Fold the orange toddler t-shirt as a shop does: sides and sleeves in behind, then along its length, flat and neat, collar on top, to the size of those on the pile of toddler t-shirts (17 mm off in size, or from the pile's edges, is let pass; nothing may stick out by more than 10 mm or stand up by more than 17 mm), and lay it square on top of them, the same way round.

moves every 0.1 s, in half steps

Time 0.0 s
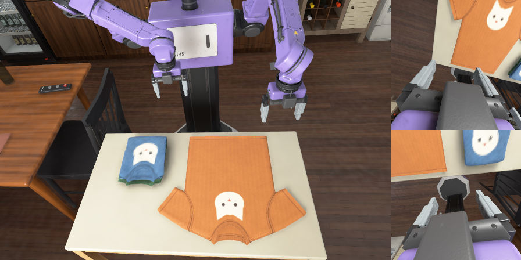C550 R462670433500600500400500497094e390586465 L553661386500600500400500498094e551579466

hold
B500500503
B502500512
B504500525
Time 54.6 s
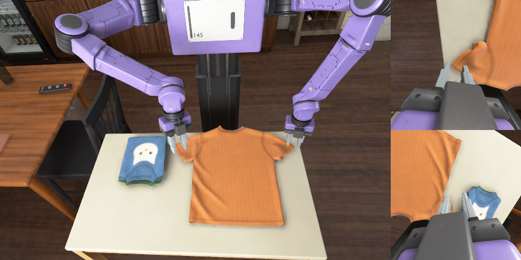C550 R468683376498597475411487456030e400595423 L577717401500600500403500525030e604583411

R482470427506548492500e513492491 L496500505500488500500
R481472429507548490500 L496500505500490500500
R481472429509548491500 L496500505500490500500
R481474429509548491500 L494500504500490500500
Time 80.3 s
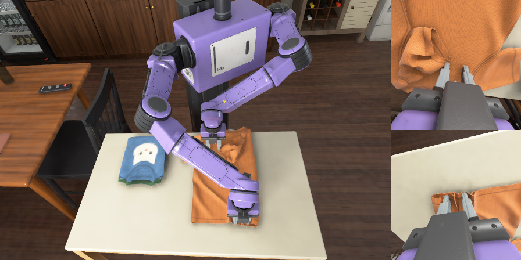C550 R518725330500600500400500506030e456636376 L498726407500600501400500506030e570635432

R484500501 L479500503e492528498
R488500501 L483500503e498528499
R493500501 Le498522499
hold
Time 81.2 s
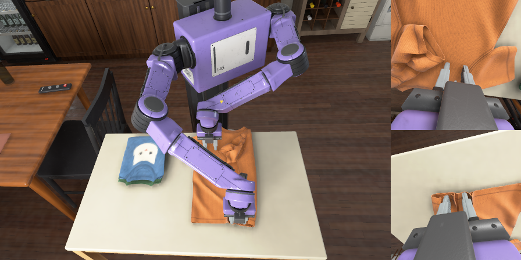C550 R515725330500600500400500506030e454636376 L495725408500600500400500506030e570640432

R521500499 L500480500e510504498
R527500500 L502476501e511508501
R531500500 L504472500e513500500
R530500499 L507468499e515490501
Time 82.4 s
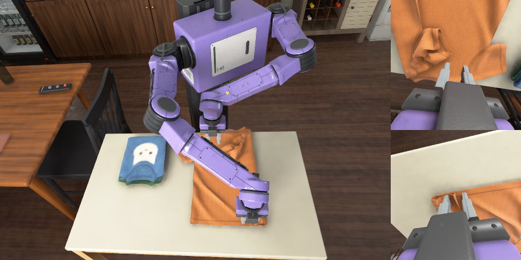C550 R525725329500600500400500506030e463637375 L499714406500600500400500506030e576636432

R502500501
hold
hold
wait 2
L502500501500506500522
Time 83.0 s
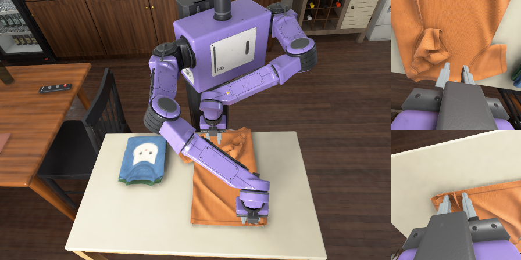C550 R525726329500600500400500506030e463637375 L499713406500600500400500506030e576636432

R500498500 L503500499500514500500
R500496500 L504500500500524500500
R500492500 L507500499500532500500e509512500
R500490500 L507500499500538500500
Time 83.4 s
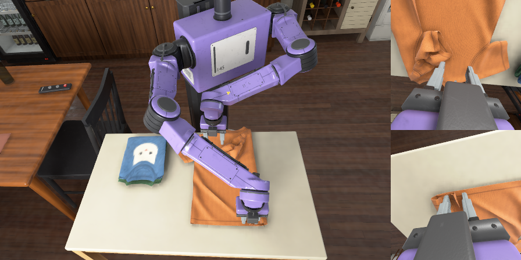C550 R525725329500600500400500506030e463637375 L500713406500600500401500515052e577636432

R500490500 L507500499498542499500
R502490501 L509500500498544499500e509514500
R502488501 L509500500500546500500e513520500
R503486499 L509498500500546500500e513520500
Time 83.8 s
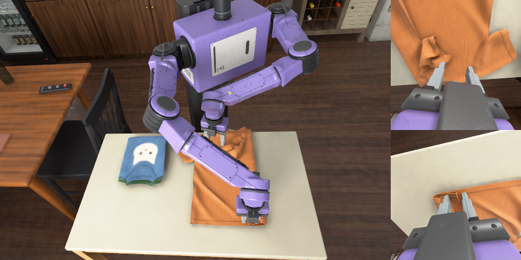C550 R525724329500600500400500506030e462636375 L501713406500600500407500537052e578639432

R503486499 L507498499500546500500
R502486501 L507500499500546500500
R502486501 L507500499500546500500
R500486500 L508500497500546500500e513516502
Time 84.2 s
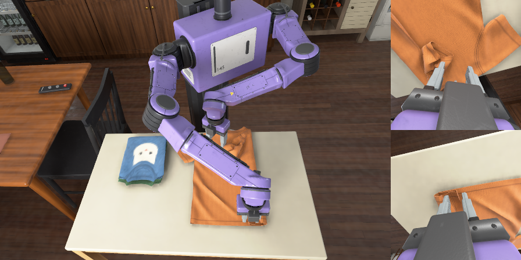C550 R525721329500600500400500506030e462635375 L502713406500600500419500559052e580641433

R502486501 L509500500500546500500
R502484501 L507500499500546500500
R502482501 L507500499500548500500
R502482501 L507502499500548500500e510516503
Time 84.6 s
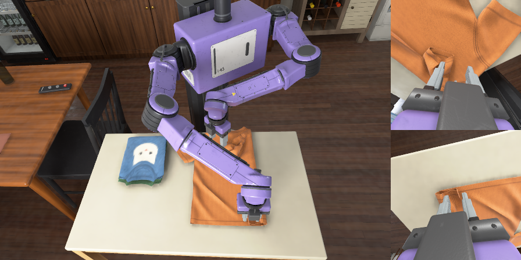C550 R526719329500600500400500506030e462635376 L503713406500600500436500577052e581643433

R503482504 L508502497500546500500
R505482504 L508504497500546500500
R504482506 L508504497500546500500e505522503
R504480506 L508506497500546500500
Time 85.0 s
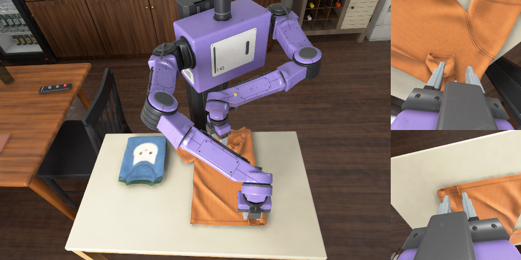C550 R526716330500600500400500506030e462633376 L504714405500600500457500590052e583646433

R504478506 L507506499500546500500
R504478506e496494500 L508506497498546499500
R505478507 L507506499498546499500
R505478507 L508506497500544500500e505520503
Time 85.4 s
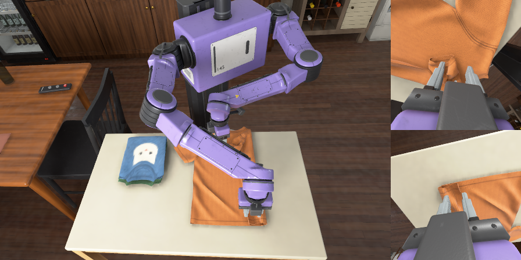C550 R527713331500600500400500506030e461631376 L506715405500600500480500598052e584648434

R505480507 L506506496500542500500
R504482506 L505506498500534500500
R502484505 L504504500500528500500
hold
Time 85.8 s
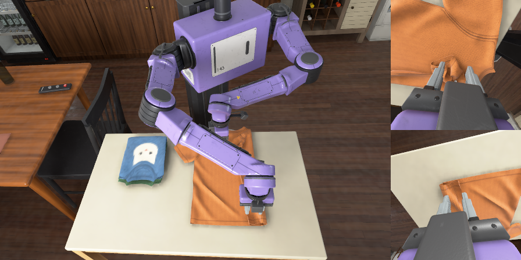C550 R527710332500600500400500506030e460630376 L506716405500600500500500600052e585651434

hold
L500500500
hold
hold
hold
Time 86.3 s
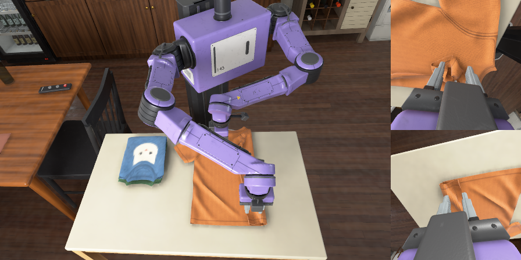C550 R527710332500600500400500506030e460629376 L507716405500600500504500600052e585651434

L500506500500500500492
L498514499
L497526496
L497534496e492524503
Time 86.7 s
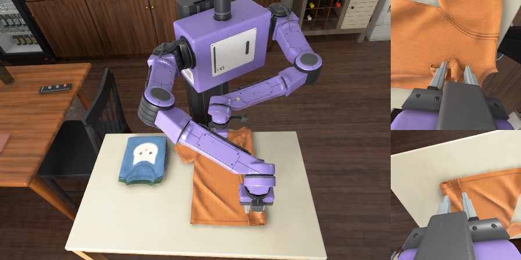C550 R527710332500600500400500506030e460629376 L506718404500600500504500600044e584652434

L497538496e496526505
L498540499e497526505
L500536500e496524505
L500530500
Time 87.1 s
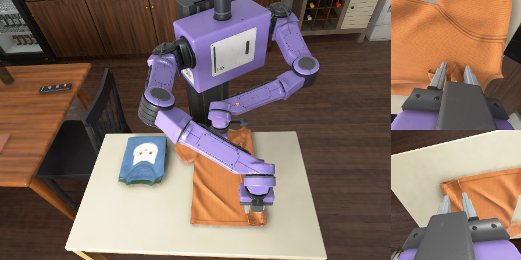C550 R527710332500600500400500506030e460629376 L506724404500600500504500600044e583656435

L500518500
hold
hold
hold
hold
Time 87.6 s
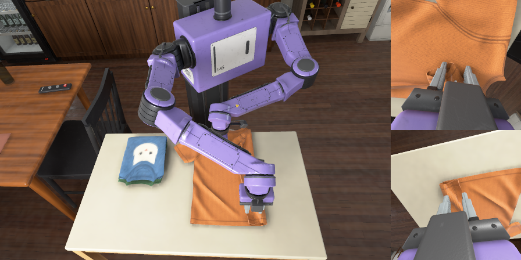C550 R527710332500600500400500506030e460629376 L506726404500600500504500600044e583657435

L500500500500500500460
L500500500500500500460
L500500500500500500468
hold
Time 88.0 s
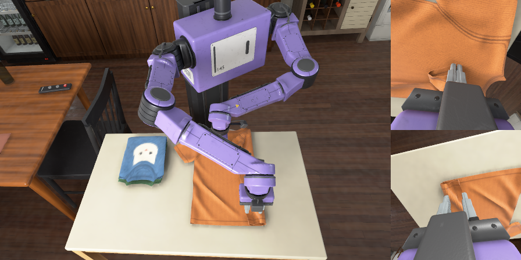C550 R527710332500600500400500506030e460629376 L506726404500600500504500600003e583657435

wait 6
L500494500
L499488502
L499480502
L498476504
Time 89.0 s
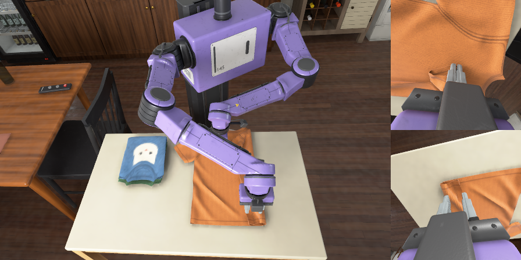C550 R527710332500600500400500506030e460629376 L506724404500600500504500600003e583656435

L497472507
L494472508
L490474511
L488480512e495492497
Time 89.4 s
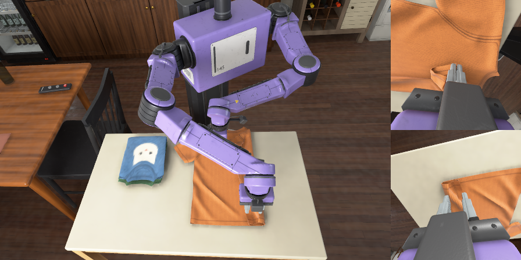C550 R527710332500600500400500506030e460629376 L505720405500600500504500600003e583653434

L484484514e490496497
L481488515e486500497
L479490516
L482494514
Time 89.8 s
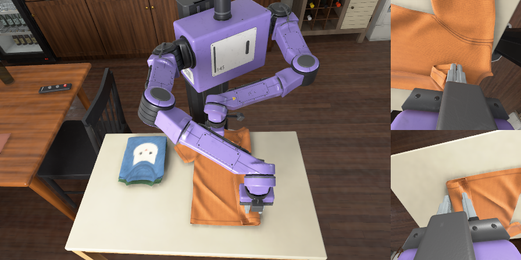C550 R527710332500600500400500506030e460629376 L503718407500600500504500600003e582653434

L487496509
hold
hold
hold
hold
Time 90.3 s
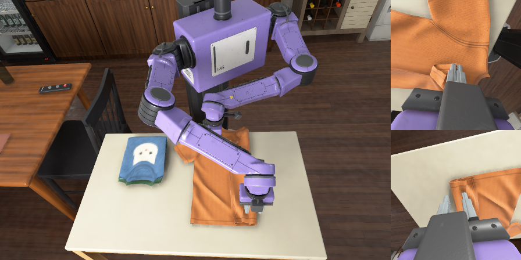C550 R527710332500600500400500506030e460629376 L501718408500600500504500600003e580652434

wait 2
L506492501
L513484500
L522474500
L531466500
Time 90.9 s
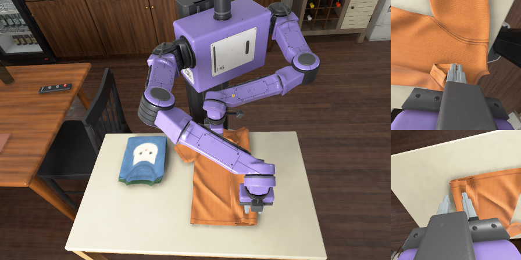C550 R527710332500600500400500506030e460629376 L503715408500600500504500600003e582651434

L538460500
L543456499e538478505
L546454498
L547452499
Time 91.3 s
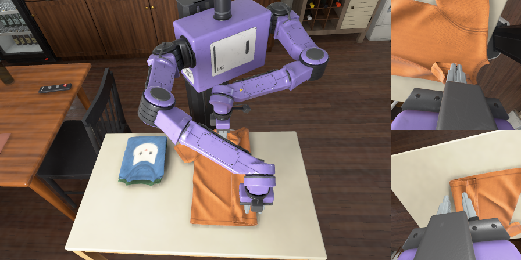C550 R527710332500600500400500506030e460629376 L509709408500600500504500600003e588647434

L547454499
L547454499
L547454499
L550456498e542474514
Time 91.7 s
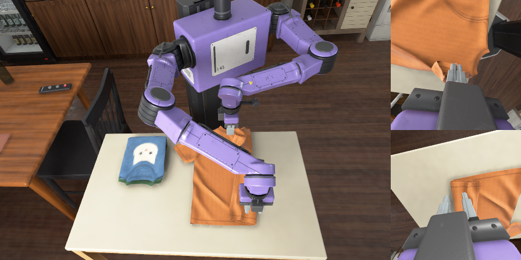C550 R527710332500600500400500506030e460629376 L516702408500600500504500600003e595643436

L552456499e544480515
L552458499
L552458499
L552458499
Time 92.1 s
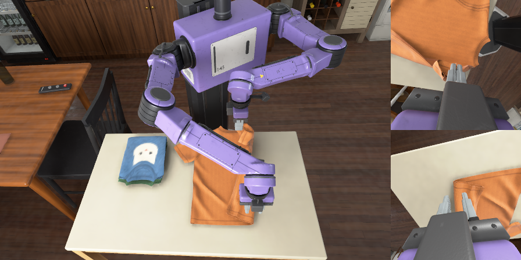C550 R527710332500600500400500506030e460629376 L524695407500600500504500600003e602639439

L550460498
L547464499
L541470498
L534476499e523494513
